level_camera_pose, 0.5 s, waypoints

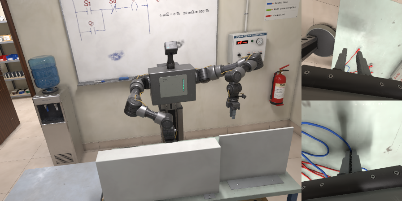R 58 946 1195, 4 99 -16, 96 0 27, 3. L 507 748 1372, 0 100 0, 9 0 -100, 24. Base. Camera 960, -4 39 92, 100 9 0
R515737549504599484596500527003 L627687593500600500509500400024 B500500500

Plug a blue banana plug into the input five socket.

R514735550505599484596500529001
